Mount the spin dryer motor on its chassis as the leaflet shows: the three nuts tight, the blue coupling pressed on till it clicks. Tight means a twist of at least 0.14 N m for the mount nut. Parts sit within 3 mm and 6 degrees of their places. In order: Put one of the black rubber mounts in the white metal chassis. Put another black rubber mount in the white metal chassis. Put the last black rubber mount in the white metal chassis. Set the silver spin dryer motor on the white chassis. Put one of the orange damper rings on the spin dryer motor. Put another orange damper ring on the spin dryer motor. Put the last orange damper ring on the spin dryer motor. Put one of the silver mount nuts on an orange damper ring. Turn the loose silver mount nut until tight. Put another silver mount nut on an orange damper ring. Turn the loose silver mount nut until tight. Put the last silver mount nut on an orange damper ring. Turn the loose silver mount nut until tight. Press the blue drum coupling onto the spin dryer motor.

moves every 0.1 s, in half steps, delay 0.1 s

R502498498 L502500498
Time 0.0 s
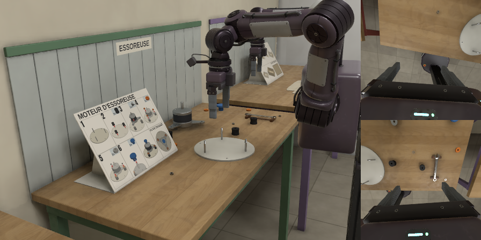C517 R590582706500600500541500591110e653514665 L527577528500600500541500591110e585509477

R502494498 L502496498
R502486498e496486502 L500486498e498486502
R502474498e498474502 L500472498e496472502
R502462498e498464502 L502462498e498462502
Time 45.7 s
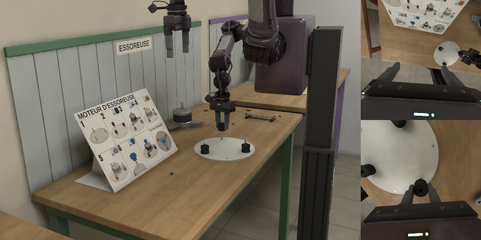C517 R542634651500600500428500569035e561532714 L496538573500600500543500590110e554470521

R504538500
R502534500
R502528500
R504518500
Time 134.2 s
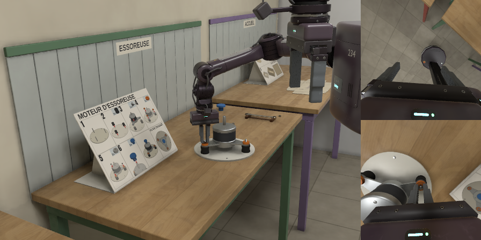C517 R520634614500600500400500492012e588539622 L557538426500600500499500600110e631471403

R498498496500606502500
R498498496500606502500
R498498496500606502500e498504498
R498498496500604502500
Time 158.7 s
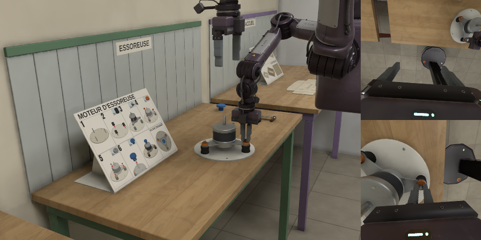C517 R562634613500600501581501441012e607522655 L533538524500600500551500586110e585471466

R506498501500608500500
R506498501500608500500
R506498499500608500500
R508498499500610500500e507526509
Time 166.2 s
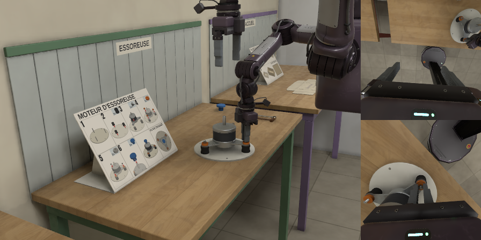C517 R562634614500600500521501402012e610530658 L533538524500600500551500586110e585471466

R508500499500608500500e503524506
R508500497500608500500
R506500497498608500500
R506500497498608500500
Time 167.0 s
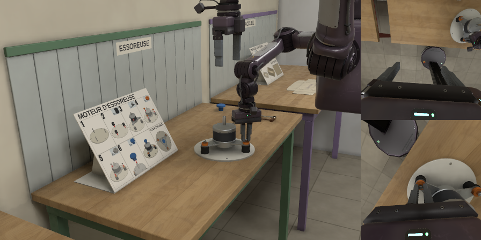C517 R562634614499600501401500489012e612537660 L533538524500600500551500586110e585471466

R505500494498608500500
R504500496498608500500e496494498
R502500496498610500500
R502500496498608500500e498508498
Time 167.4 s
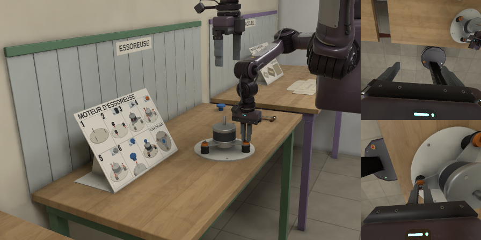C517 R563634614500600501425499566012e612538660 L533538524500600500551500586110e585471466

R502500496500606500500e496496498
R502500496500598500500
R502500498500582502500
R502500498500550502500
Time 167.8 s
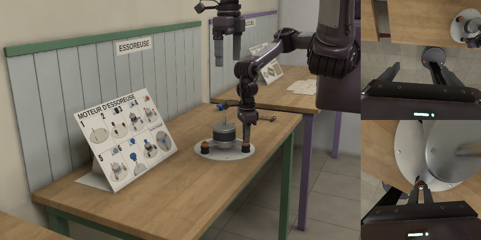C517 R563634614500600501495499600012e612539660 L533538524500600500551500586110e585471466

hold
hold
hold
R502500498498500500514
R502500498498500500509
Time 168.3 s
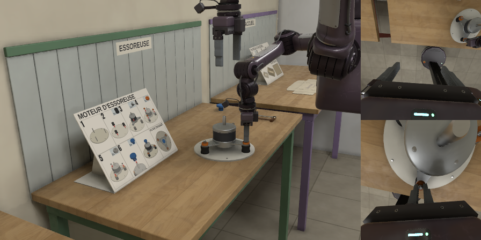C517 R563634614500600501517499599012e613540660 L533538524500600500551500586110e585471466

hold
hold
hold
hold
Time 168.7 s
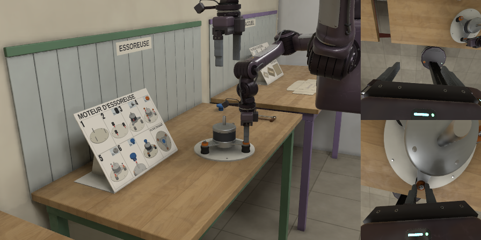C517 R563634613500600500517500599021e613541660 L533538524500600500551500586110e585471466

R502498502500494500500e496492498
R502498502500464500500e492486495
R500498500500430500500
R502500498500408500500
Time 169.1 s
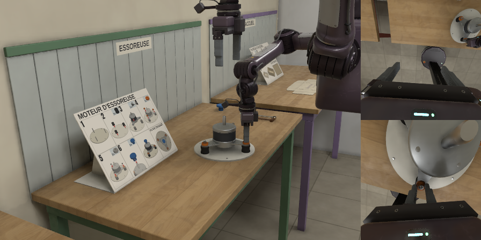C517 R563634614500600500505500600021e613539660 L533538524500600500551500586110e585471466

R502498498500396502500e492476495
R504498500500392500500
R502498502500392500500
R502500500500392500500e491472493
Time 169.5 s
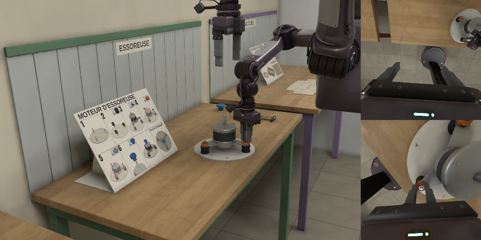C517 R563634613500600500435500576021e611534659 L533538524500600500551500586110e585471466

R502498500500392500500
R502498500500392500500
R502498500500392500500
R504498500500392500500e489470487
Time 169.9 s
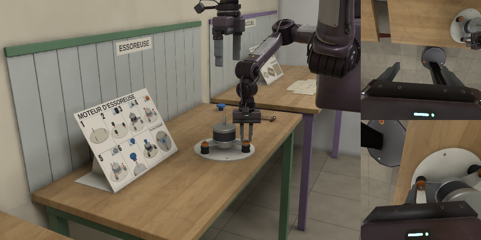C517 R563634614500600500400500503021e609528657 L533538524500600500551500586110e585471466

R502498500500392502500
R502498500500390500500
R502500500500390500500e488470481
R502500500500392500500
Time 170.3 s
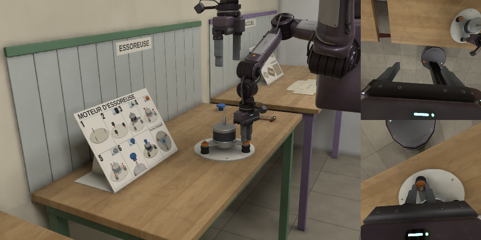C517 R563634614500600501431501428021e607522655 L533538524500600500551500586110e585471466

R502498500500392500500e493480487
R504498500500392500500e497490494
R504498500500392500500e500506502
R502498500500392500500
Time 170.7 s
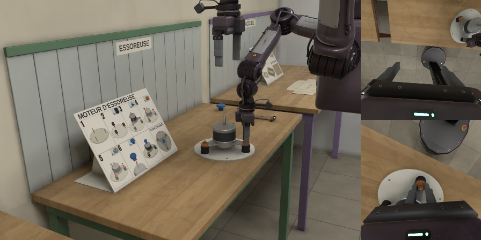C517 R563634614500600501507501400021e606517652 L533538524500600500551500586110e585471466

R502500500500392500500e500500500
R502500500500392500500e502508504
R504500500500392500500e500506502
R502498500500392500500e500504502
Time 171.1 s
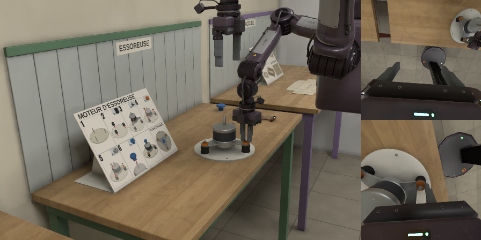C517 R563634613500600501578500438021e606518652 L533538524500600500551500586110e585471466

R502498500500392498500
R502498500500402498500
R502498500500418500500
R504500500500450500500
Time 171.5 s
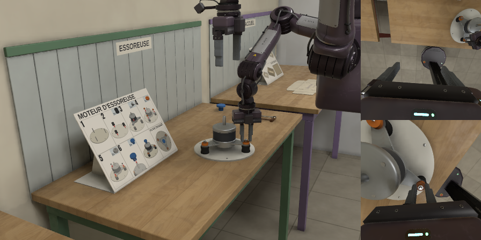C517 R562634614500600501599500513021e605516650 L533538524500600500551500586110e585471466

hold
hold
R502498500500500500479
hold
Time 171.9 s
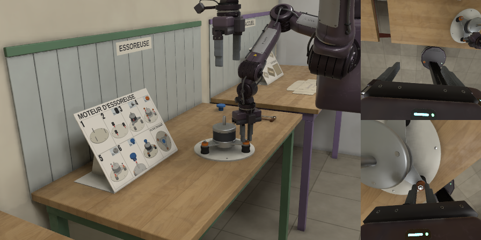C517 R563634613500600501594499535021e604514649 L533538524500600500551500586110e585471466

hold
hold
hold
hold
R504500500498504502500
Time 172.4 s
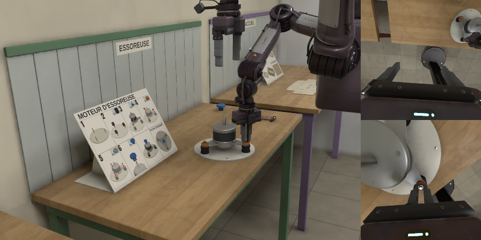C517 R563634613500600501594499535012e604514649 L533538524500600500551500586110e585471466

R504500500498524502500
R504500500500546500500
R504500500500574500500
R504500500500596500500
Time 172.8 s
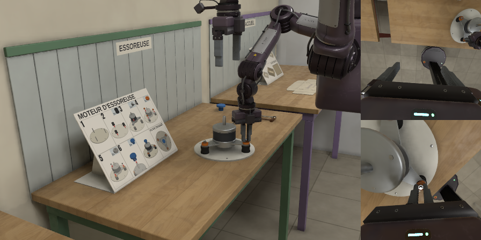C517 R562634613500600500598500517012e605516651 L533538524500600500551500586110e585471466

R504500500500604500500
R506500501500606500500
R506500501500606500500
R506500501500606500500
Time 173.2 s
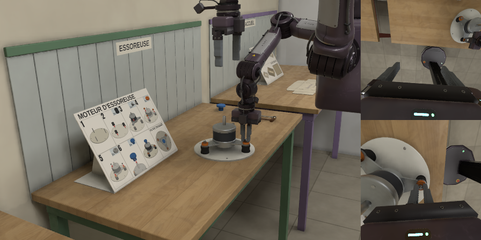C517 R562634613500600500583500444012e607522655 L533538524500600500551500586110e585471466

R506500501500606500500
R506500501500606500500e507524509
R508500499500606500500
R508500499500606500500
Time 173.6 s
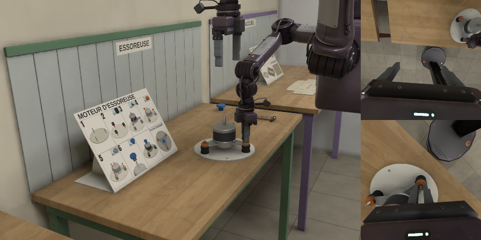C517 R562634614500600500516500401012e609529657 L533538524500600500551500586110e585471466

R508500499500606500500
R508500497500606500500
R506500497498604500500e506524505
R506500497498604500500
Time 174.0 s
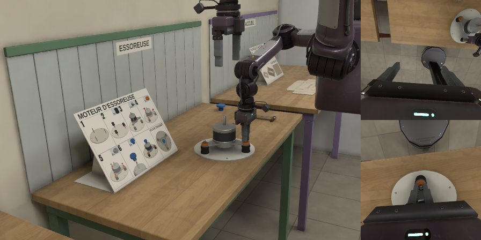C517 R562634614500600501438501421012e611535659 L533538524500600500551500586110e585471466

R506500497498606500500
R506500497498606500500e498510498
R506500497498606500500e496496498
R505500494498606500500e500502500
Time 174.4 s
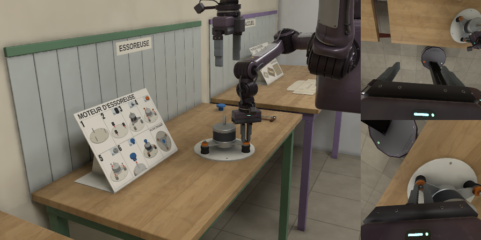C517 R562634614500600501400500490012e613538660 L533538524500600500551500586110e585471466

R504500496500606500500e494500495
R504500496500606500500
R502500496498606500500e500504500
R502500496498602502500e496498498
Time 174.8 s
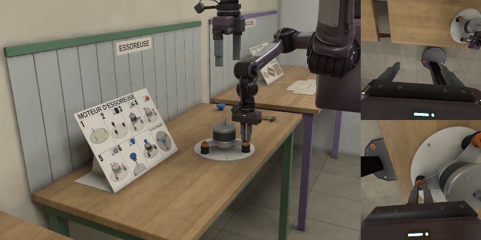C517 R563634614500600501425499566012e612539660 L533538524500600500551500586110e585471466

R502500496500584502500
R502500496500562500500
R502500498498536500500
hold
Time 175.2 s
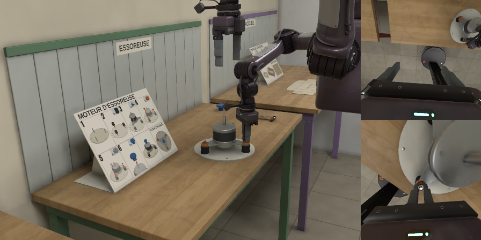C517 R563634614500600501477499597012e613539660 L533538524500600500551500586110e585471466

hold
hold
R502500498500502500515
R502500498500502500513
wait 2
